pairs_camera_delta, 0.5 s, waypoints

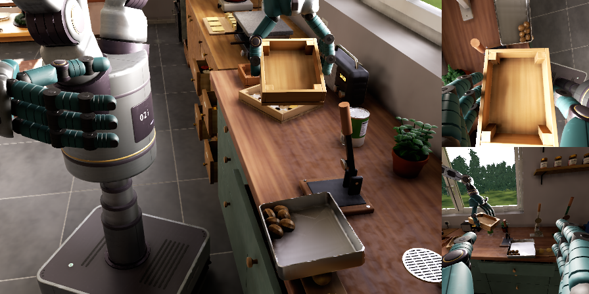R -229 -107 820, 96 -8 26, 26 57 -78, 202, tips 0 -119 232, 37 116 235, 0 116 235, -37 116 235. L 202 -234 1246, 7 93 36, -100 4 8, 167, tips 0 102 232, 37 -93 235, 0 -93 235, -37 -92 235. Camera 845, 0 -85 -53

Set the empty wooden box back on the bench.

R: position x=+0 y=+0 z=+0 rotation rx=+0.0 ry=+0.1 rz=+0.1 | L: position x=+36 y=+82 z=+129 rotation rx=-15.4 ry=-19.0 rz=-13.5 grip=-15 thumb thumb_x=+0 thumb_y=-23 thumb_z=+3 index index_x=+0 index_y=+15 index_z=+1 middle middle_x=+0 middle_y=+14 middle_z=+1 ring ring_x=+0 ring_y=+12 ring_z=+1
